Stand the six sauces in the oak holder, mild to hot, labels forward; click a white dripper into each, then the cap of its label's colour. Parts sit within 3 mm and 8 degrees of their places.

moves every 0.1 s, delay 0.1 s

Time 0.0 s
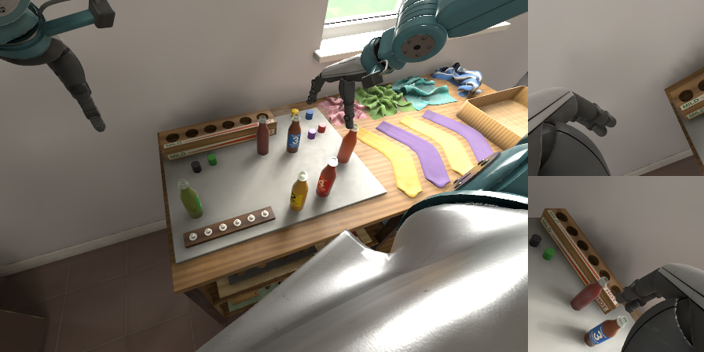C552 R537582360500600500439500580096t515488623i521606624m504606625e592489302 L427558330500600500561500420096t515512623i521394624m504394625e404532252 E463552

hold
R500501500 L500502500
R500505500e506510500 L500505500e501511502
R500511500e509519500 L500510500e501520504
R500516500e508524499 L500516501e501526505
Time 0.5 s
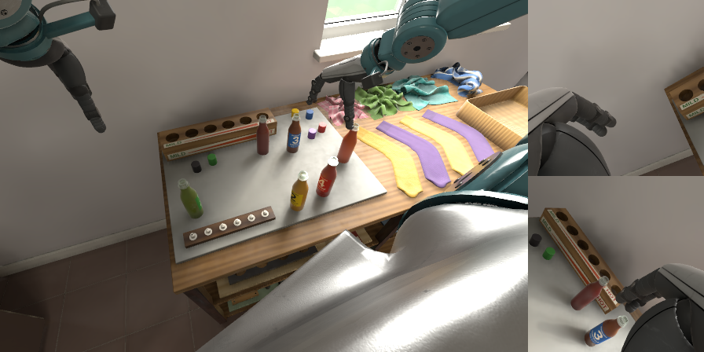C552 R537583360500600500439500580096t515488623i521606624m504606625e593489302 L427559330500600500561500420096t515512623i521394624m504394625e404533252 E463552

R500519501e506526499 L500520501e500529505
R499523500e506529501 L499524500e500532505
R499527500e506531504 L500527500e499534505
R500525500e504528503 L500525500e499531505
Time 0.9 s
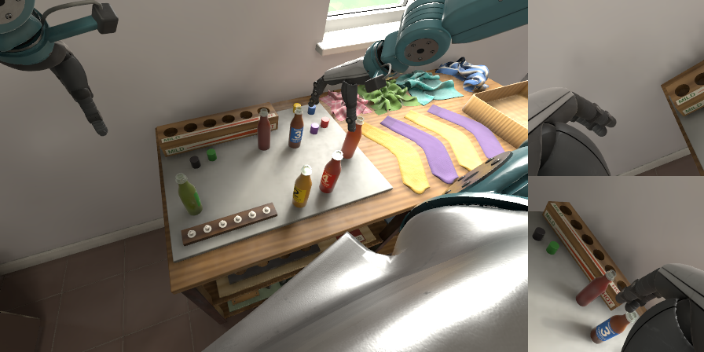C552 R538583359500600500439500580096t515488623i521606624m504606625e598492300 L428560329500600500561500420096t515512623i521394624m504394625e405537252 E463552

R500522500e502524501 L500522501e499527505
R500521500e501522500 L500521500e499526505
R500520500e500521500 L500520500e499525505
R500519500e499520499 L500519500e499524505
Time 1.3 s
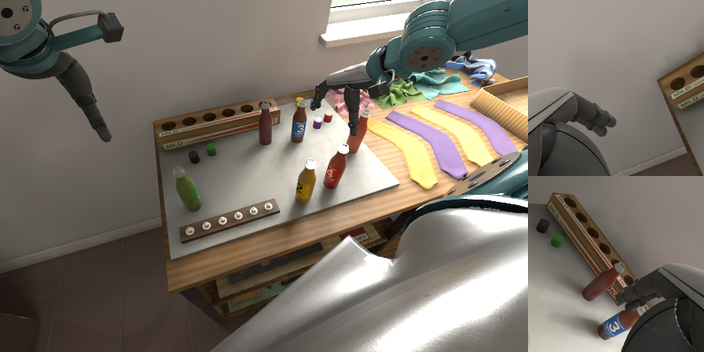C552 R540585357500600500439500580096t515488623i521606624m504606625e600495299 L430561327500600500561500421096t515512623i521394624m504394625e406541252 E463552

R500520500e499521500 L500520500e499525505
R500521500e499521500 L499521500499500500500e499526505
R500522500e499521501 L500522501e499527505
R500519500e498519500 L500519500e498525505
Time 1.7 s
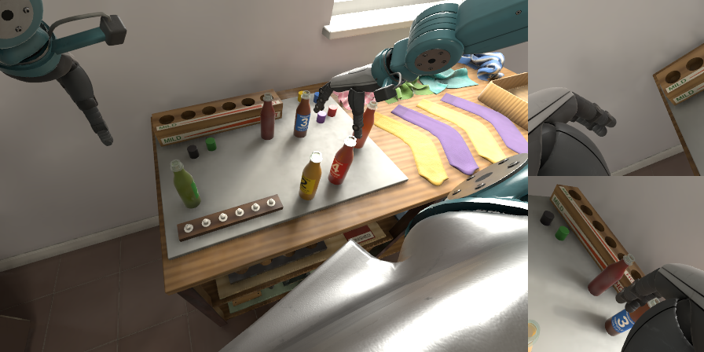C552 R541585355500600500439500580096t515488623i521606624m504606625e602496297 L431561325500600500561500420096t515512623i521394624m504394625e407544252 E463552

R500518500499500499500e498518499 L500518500e498524505
R500520500e498520500 L500520500e498526505
R500521500500500500500e498520499 L500521500e498527506
R500521501e497519499 L500521501e498527506
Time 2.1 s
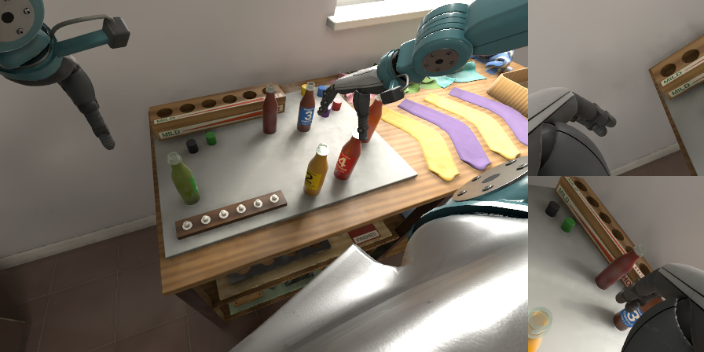C552 R543584352501600499439501580096t515488623i521606624m504606625e603494294 L433561322500600499561499420096t515512623i521394624m504394625e408545252 E463552

R500521500e497519500 L500521500e498527506
R499521500e497520500 L500522500e498527506
R500521500e497519499 L500521500e497526506
R500521500e497519499 L500521500e495523505
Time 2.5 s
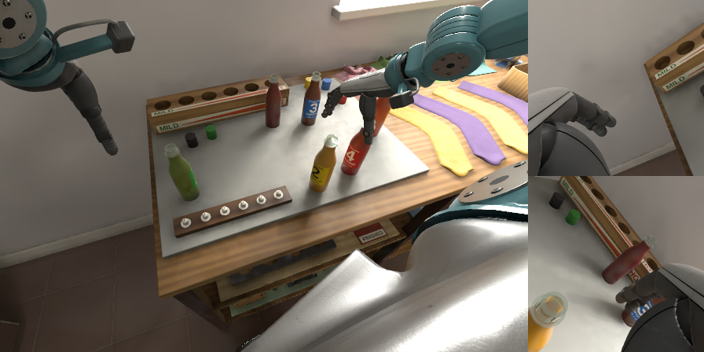C552 R545584350500600499439501580096t515488623i521606624m504606625e604494291 L435561320500600499560499420096t515512623i521394624m504394625e409548252 E463552

R500521500e497518499 L500520500e493519504
R500520499e496518499 L500520500e492517504
R500519500e496517498 L500519500e492515504
R500519500e496517498 L500519499e491514504
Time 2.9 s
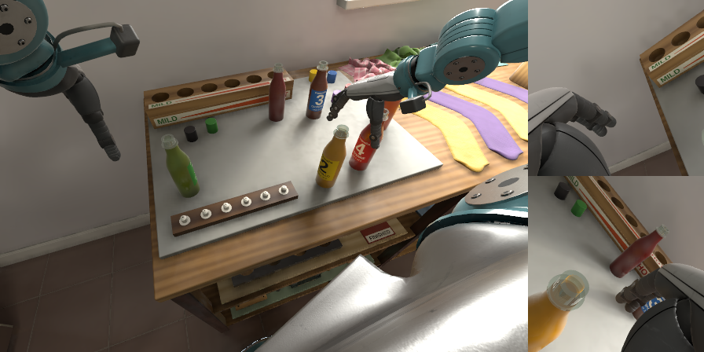C552 R548584347500600500439501580096t515488623i521606624m504606625e605493288 L437560317500600499561499420096t515512623i521394624m504394625e409548251 E463552

R500518499e495517496 L501517499e491513504
R500514499e495515493 L501513499e493512506
R501508500e497511494 L500508499501500500500e495507504
R501503500
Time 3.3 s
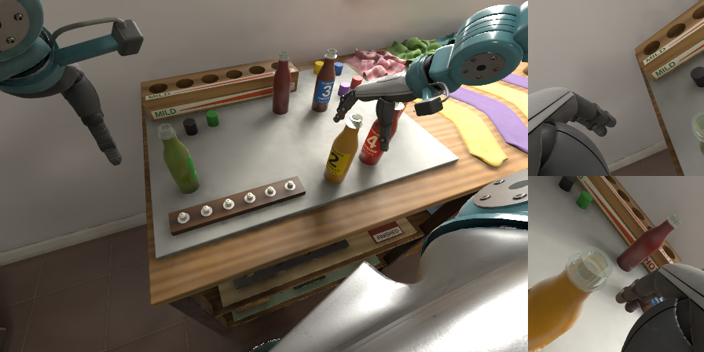C552 R551581343500600500439501580096t515488623i521606624m504606625e606490282 L441558313500600499561499420096t515512623i521394624m504394625e409543249 E463552

hold
L501501500
hold
L500501501
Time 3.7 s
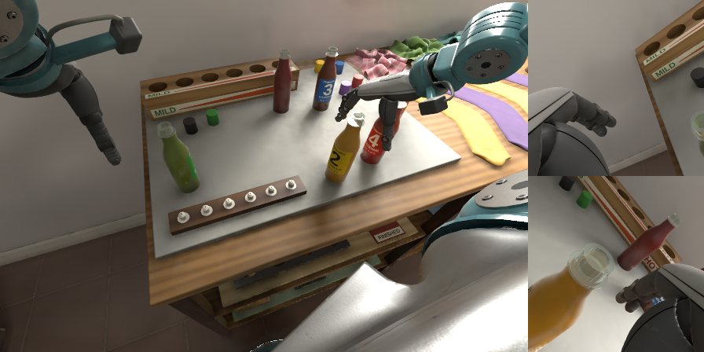C552 R551581342500600500439501580096t515488623i521606624m504606625e606491281 L441557312500600500561500420096t515512623i521394624m504394625e408543249 E463552

hold
L499498498
L497493495e494490496
L491486488e485480489
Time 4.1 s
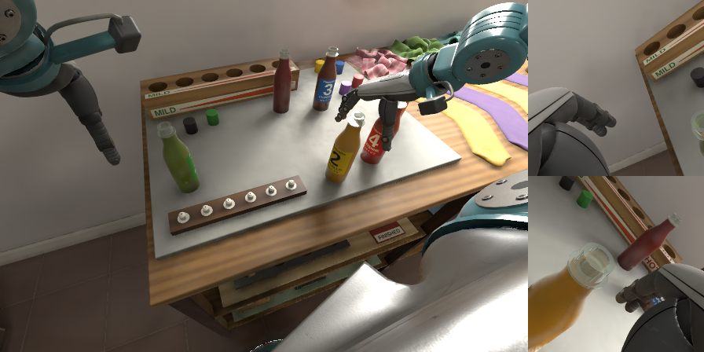C552 R551581342500600499439501580096t515488623i521606624m504606625e606491281 L441557312500600500560500420096t515512623i521394624m504394625e408543249 E463552

L482481476e475472478
L474479465e467469466
L470480458e465467456
L468481455e467468449
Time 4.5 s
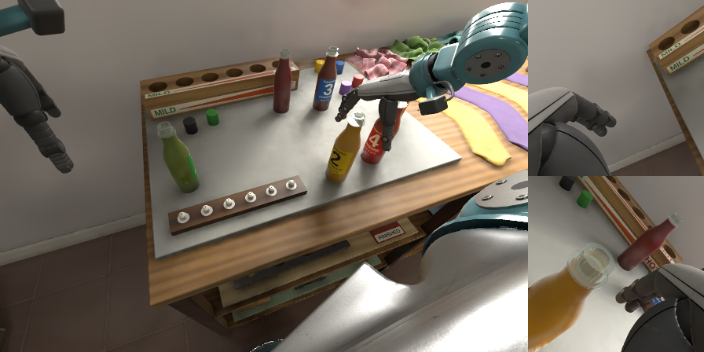C552 R551581342500600499439501580096t515488623i521606624m504606625e606491281 L433549301500600501560501420096t515512623i521394624m504394625e399533240 E463552

R500500500 L468482454e471469443
L467482454e476471438
R500500500501500500500 L467483454e482475436
L467484454e486487439
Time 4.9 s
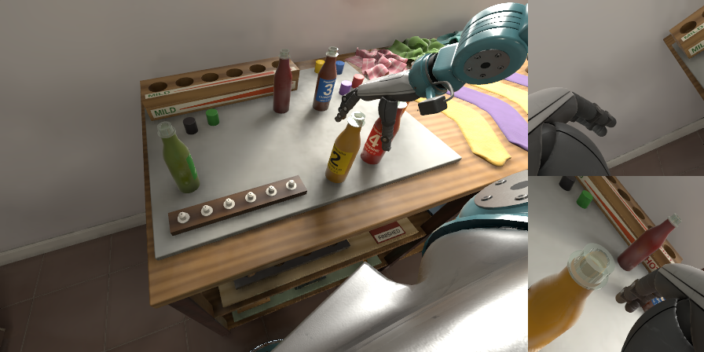C552 R551581342500600500439500580096t515488623i521606624m504606625e606490281 L419541282500600501560501420096t515512623i521394624m504394625e386520217 E463552

L467484454e490500445
L467484455e493506448
L467485454e496509448
L467485454e500509449
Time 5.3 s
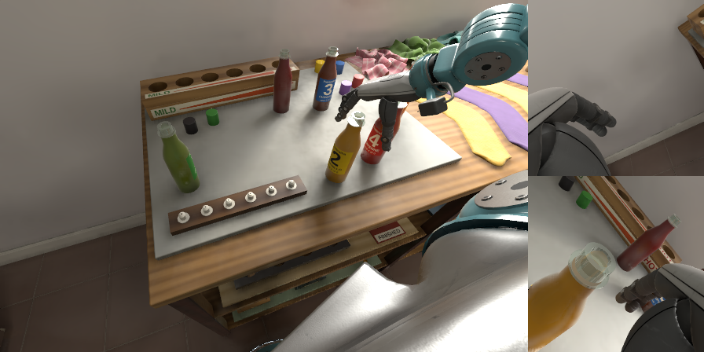C552 R551581342500600500439500580096t515488623i521606624m504606625e606490281 L407535265500600501560501420096t515512623i521394624m504394625e381518192 E463552

L467486454
L467486454
L467487454
L468489455
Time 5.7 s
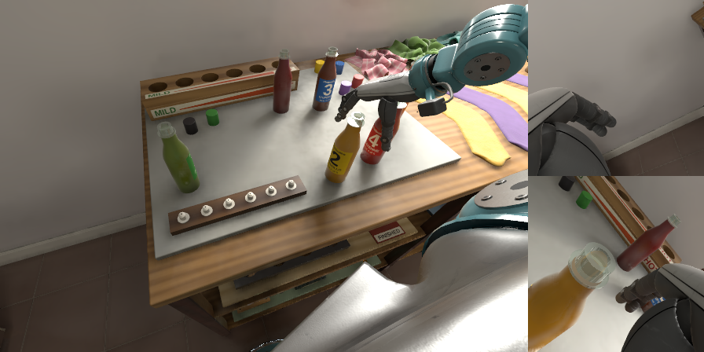C552 R551581342500600500439500580096t515488623i521606624m504606625e606490281 L392529243500600501560500420096t515512623i521394624m504394625e383523171 E463552

L469493456
L474498464
L483503476
L491505488
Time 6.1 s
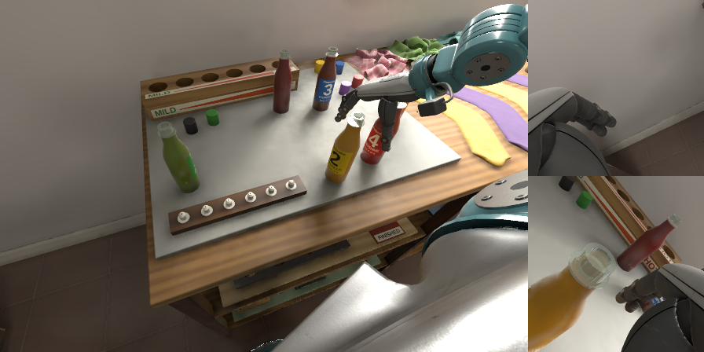C552 R551581342500600500439500580096t515488623i521606624m504606625e606490281 L380526226500600501560500420096t515512623i521394624m504394625e387528156 E463552

hold
hold
hold
L500501500
Re502503499
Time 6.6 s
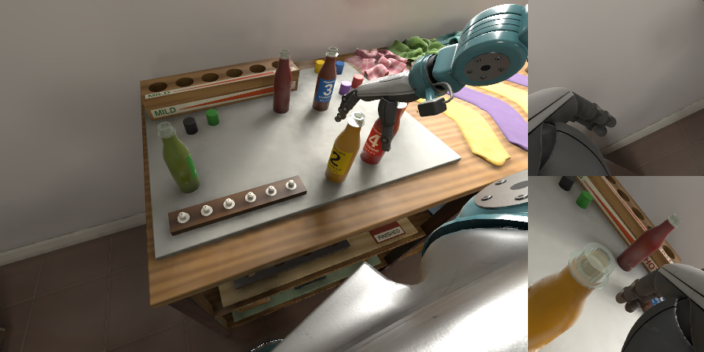C552 R551581342500600500439500580096t515488623i521606624m504606625e606490281 L379528224500600500560500420096t515512623i521394624m504394625e388530153 E463552

R500497500e504504496 L500500500
R500493500e505504494
R500491500e506505493
R500491500e507506494
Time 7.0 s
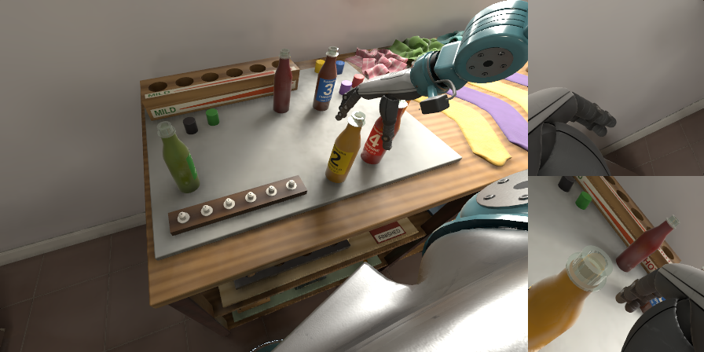C552 R551580342500600500439500580096t515488623i521606624m504606625e607491280 L379527224500600500560500420096t515512623i521394624m504394625e388530153 E463552

R500494500e505504496
Re502501498
R500500500
hold
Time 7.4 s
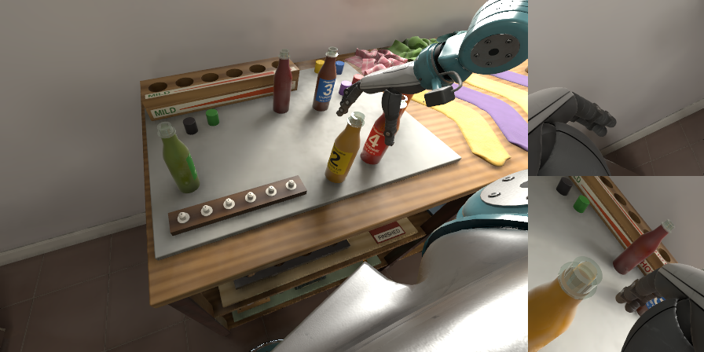C552 R551577342500600500439500580096t515488623i521606624m504606625e609493278 L379528224500600500560500420096t515512623i521394624m504394625e388530153 E463552

hold
hold
Ri501500500
Ri502500500m501500500
Rm502500500
Rm502500500
hold
Ri501500500
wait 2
R498494501500501500500t500504501i500492501m500495500e503505498
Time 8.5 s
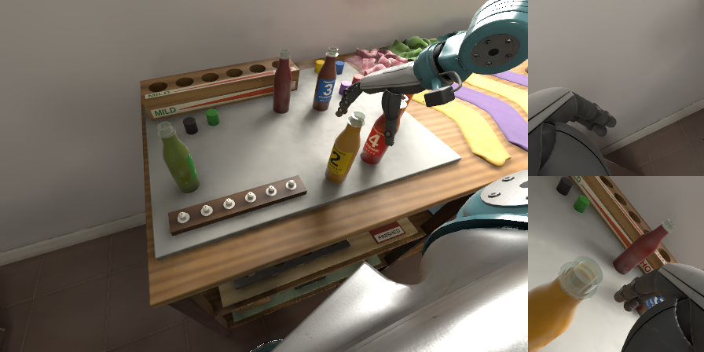C552 R551577342500600500439500580096t515488623i524605624m506606625e609493278 L379528224500600500561500420096t515512623i521394624m504394625e388530153 E463552

R495488504500504500500t500510501i500486501m500489500e505507499
R485480510500507501500t500511501i500486501m500488500e500503507
R475475515500510501500t500513500i500489500m500488500e498504519
R464473516501513501500t500512500i500489500m500488500e491501529
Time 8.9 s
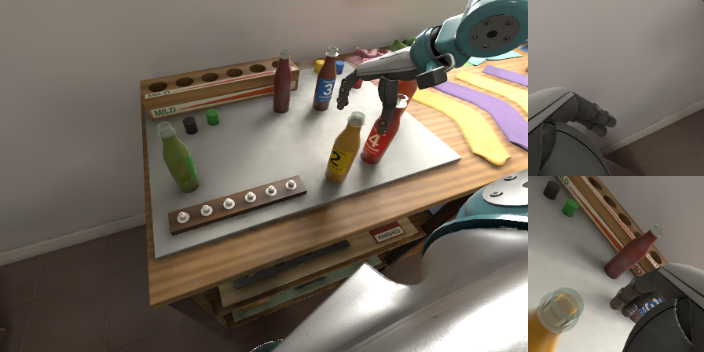C552 R547571345500600500445500584081t515498624i524591626m506596625e610494279 L379527224500600500561500420096t515512623i521394624m504394625e388530153 E463552

R458472516501516500500t500512500i500489500m500488500
R454474514501517500500t500513500i500489500m500488500
R451476511502517501500t500511500i500495500m500489500
R449478508502517502500t500504500i500496500m500495500e454478530
